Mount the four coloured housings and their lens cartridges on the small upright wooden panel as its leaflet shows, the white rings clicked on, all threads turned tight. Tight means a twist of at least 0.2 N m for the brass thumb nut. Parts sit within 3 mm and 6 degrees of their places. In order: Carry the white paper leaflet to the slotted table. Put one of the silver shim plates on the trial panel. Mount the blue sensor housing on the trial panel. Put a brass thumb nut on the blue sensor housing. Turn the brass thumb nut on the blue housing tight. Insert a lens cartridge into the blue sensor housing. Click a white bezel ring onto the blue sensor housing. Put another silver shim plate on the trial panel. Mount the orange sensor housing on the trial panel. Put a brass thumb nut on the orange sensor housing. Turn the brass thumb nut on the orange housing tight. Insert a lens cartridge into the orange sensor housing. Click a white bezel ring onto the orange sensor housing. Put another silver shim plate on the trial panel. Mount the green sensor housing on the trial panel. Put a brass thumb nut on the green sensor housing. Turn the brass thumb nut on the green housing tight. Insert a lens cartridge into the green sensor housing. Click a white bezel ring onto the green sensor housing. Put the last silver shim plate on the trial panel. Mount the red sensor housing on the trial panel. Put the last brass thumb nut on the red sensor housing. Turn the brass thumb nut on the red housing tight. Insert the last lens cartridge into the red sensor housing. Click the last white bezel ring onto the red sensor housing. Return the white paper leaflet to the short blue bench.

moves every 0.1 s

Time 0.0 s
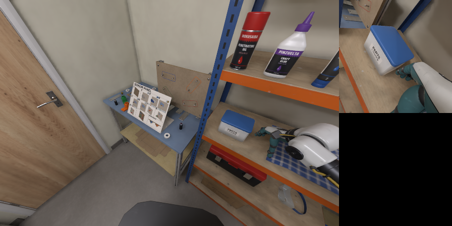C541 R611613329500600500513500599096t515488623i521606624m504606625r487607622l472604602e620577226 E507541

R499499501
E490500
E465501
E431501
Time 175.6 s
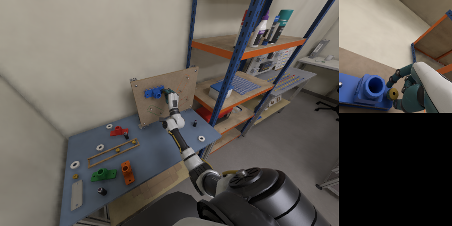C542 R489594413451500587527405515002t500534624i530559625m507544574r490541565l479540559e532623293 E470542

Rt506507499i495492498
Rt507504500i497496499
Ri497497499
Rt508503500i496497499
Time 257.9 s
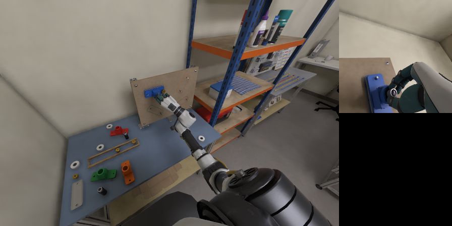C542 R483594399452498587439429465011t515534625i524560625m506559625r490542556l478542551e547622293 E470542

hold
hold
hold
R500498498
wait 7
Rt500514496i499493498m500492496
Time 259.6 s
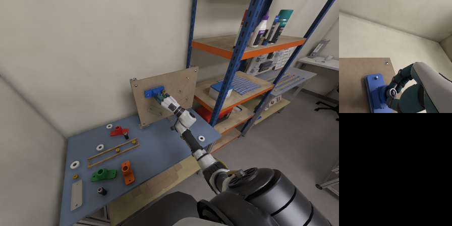C542 R483594398452498587439429464018t515530625i524564625m506562625r490542556l478542551e547622293 E470542

Rt500489499i500511500m500512500r500498506l501498505
Ri500506500l500498504
Rt500499500l501499506
Rr500500502
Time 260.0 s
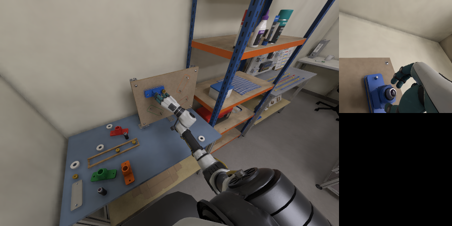C542 R483594398452498587439430464040t515519624i524574625m506574625r490540562l478540556e547622293 E470542

Rr500500502l501500504
R501498496r500500502l500500502
R504497491r500500502
R508497484r500500502
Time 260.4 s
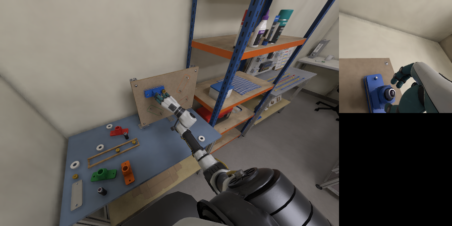C542 R484593397452498587439429464040t515519625i524574625m506574625r490540564l478539559e548622292 E470542

R512498477
R514499473
R513499474
R508499483
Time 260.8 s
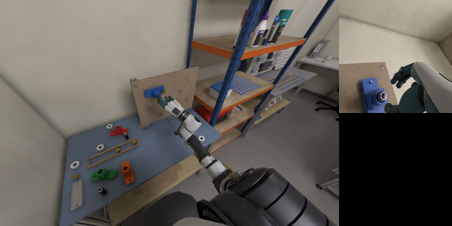C542 R489594388452498587439430464040t515519625i524574625m506574625r490540566l478539559e557623285 E470542

hold
R499498499
hold
Rt500499500i500501500m500501500
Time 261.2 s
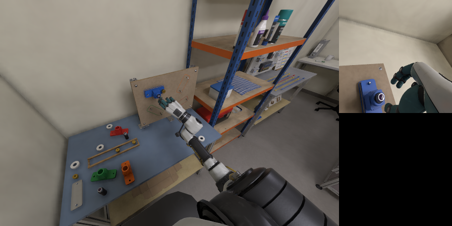C542 R490593387452498587439430464040t515519625i524574625m506574625r490540566l478539559e559623283 E470542

R505499494498501499500t500489500i500511500m500512500
R513499486495503499500m500511500
R514499484495504499500
R508499489
